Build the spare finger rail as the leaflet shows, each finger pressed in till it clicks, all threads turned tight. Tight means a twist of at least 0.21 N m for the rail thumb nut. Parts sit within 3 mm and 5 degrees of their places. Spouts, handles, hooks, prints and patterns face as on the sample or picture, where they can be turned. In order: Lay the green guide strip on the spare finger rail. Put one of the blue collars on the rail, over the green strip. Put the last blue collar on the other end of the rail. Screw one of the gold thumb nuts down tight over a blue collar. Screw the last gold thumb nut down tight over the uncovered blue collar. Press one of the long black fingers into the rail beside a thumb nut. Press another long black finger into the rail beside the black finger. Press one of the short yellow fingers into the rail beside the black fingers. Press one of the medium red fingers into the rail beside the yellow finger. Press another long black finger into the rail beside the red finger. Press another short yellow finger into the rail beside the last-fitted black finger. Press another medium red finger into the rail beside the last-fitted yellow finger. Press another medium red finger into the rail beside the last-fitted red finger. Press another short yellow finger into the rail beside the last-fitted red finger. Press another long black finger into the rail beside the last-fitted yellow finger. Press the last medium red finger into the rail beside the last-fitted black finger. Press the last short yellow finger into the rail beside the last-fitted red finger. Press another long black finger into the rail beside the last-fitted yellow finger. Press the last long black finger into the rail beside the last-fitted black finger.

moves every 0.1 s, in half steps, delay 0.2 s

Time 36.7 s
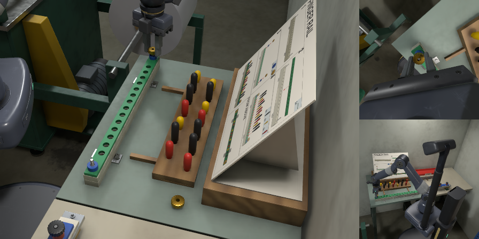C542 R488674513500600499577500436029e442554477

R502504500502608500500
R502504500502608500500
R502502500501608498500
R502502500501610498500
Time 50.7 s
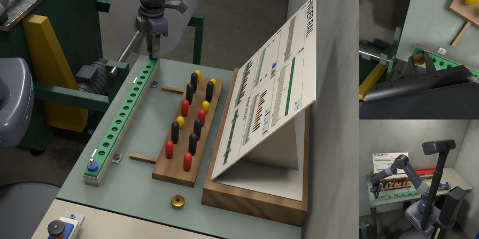C542 R488675514500600500533500406029e442555477

R500498498502606500500
R500498498502604500500
R500498498502606500500
R500498498502604500500
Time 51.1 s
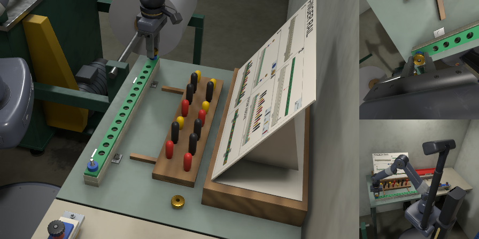C542 R488675513500600499455499411029e442555477

R500498498502608500500
R500498498501608498500
R500498500501606498500
R500498500501606498500
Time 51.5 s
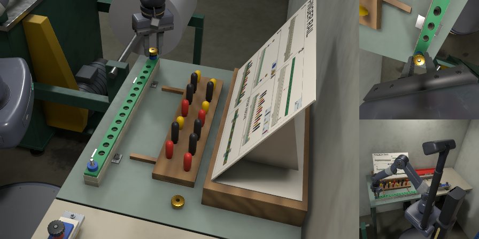C542 R488675513499600499405499470029e442555477

R500498500501604498500
R500498498501598498500
R500498498501560498500
hold
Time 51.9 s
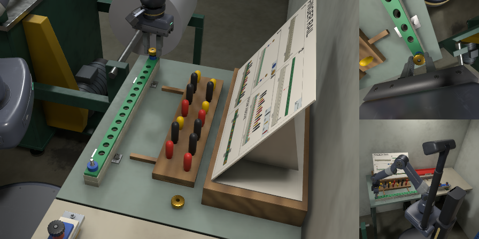C542 R488675513499600500412499547029e442555477

R500498498500504498500
hold
hold
R500498498500498498510
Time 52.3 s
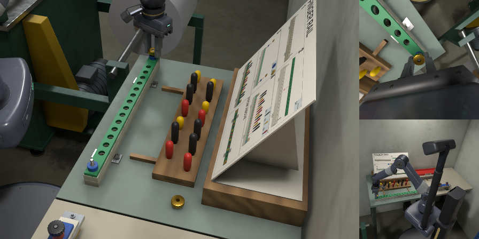C542 R488675513499600500422500563029e442555477

R500498498500498498508
hold
R500498498
R500498498500494500500
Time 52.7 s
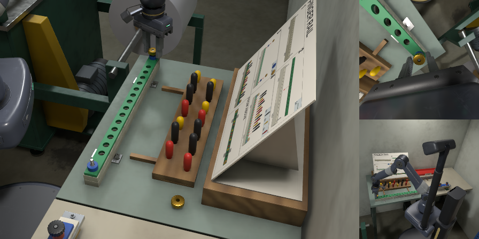C542 R488675514500600500422500562037e442555477

R500498498500456500500
R500498498500416500500
R498498499500398500500
R498498499500394500500
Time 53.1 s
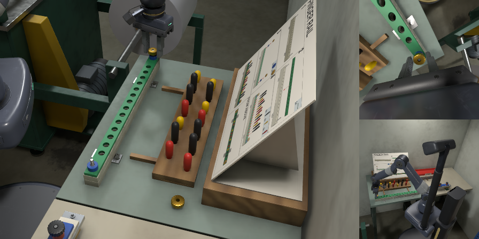C542 R489675514500600500409500543037e442555477

R500498498500394500500
R500498498500396500500
R499498496500394500500
R497500497500392500500
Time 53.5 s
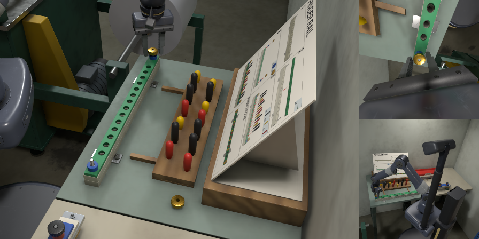C542 R489675514500600500406500465037e442555477

R500500498500394500500
R500498498500396500500
R500498498500396500500
R498498499498394499500
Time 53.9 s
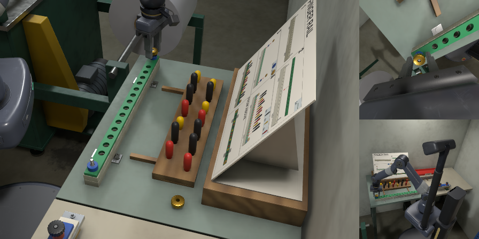C542 R489675514500600500461500408037e442555477

R498498499498394499500
R500498498500392500500
R500498498500394500500
R500498498500394500500
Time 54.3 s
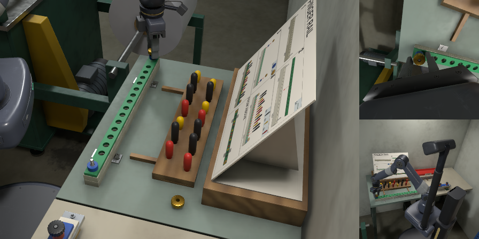C542 R488675514500600500539499408037e442555478

R498498499498396500500
R500498498498396500500
R500498498500396500500
R499498496500392500500
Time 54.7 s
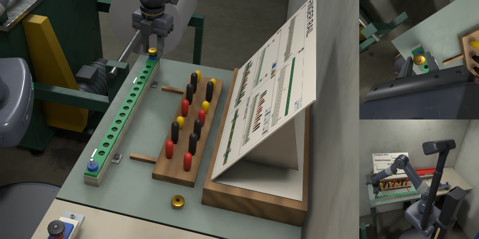C542 R488675514500600499593500464037e442555477

R499498496500396500500
R500498498500396500500
R500498498500394500500
R498498499500394500500
